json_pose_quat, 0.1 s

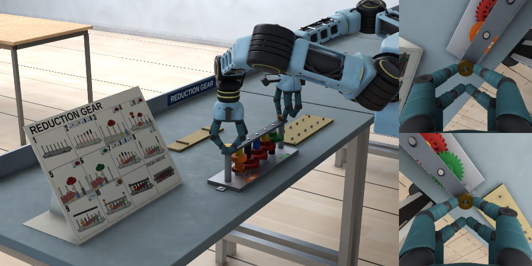R 462 -100 125, 0 0 -100, 77 -64 0, 19, tips 18 -17 131, 19 18 131, -19 8 127, -19 -6 127. L 463 246 125, 0 0 -100, -85 -52 0, 19, tips 19 18 131, 19 -17 131, -19 -7 127, -19 6 127. Base. Camera -384 1598 733, 54 -77 -34, -82 -57 0
{"right": {"position": [0.462, -0.100, 0.125], "rotation": [0.000, 0.905, 0.426, 0.001], "gripper": 0.019, "thumb": [0.018, -0.017, 0.131], "index": [0.019, 0.018, 0.131], "middle": [-0.019, 0.008, 0.127], "ring": [-0.019, -0.006, 0.127]}, "left": {"position": [0.463, 0.246, 0.125], "rotation": [0.002, 0.872, -0.489, 0.000], "gripper": 0.019, "thumb": [0.019, 0.018, 0.131], "index": [0.019, -0.017, 0.131], "middle": [-0.019, -0.007, 0.127], "ring": [-0.019, 0.006, 0.127]}, "base": [0.000, 0.000, 0.000]}

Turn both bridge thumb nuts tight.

{"right": {"position": [0.456, -0.091, 0.126], "rotation": [-0.003, 0.991, 0.130, -0.001], "gripper": 0.004, "thumb": [0.018, -0.007, 0.127], "index": [0.019, 0.003, 0.126], "middle": [-0.019, 0.005, 0.126], "ring": [-0.019, -0.003, 0.126]}, "left": {"position": [0.474, 0.249, 0.125], "rotation": [-0.002, 0.683, -0.730, 0.002], "gripper": 0.004, "thumb": [0.019, 0.009, 0.128], "index": [0.019, -0.002, 0.125], "middle": [-0.019, -0.004, 0.126], "ring": [-0.019, 0.003, 0.126]}}
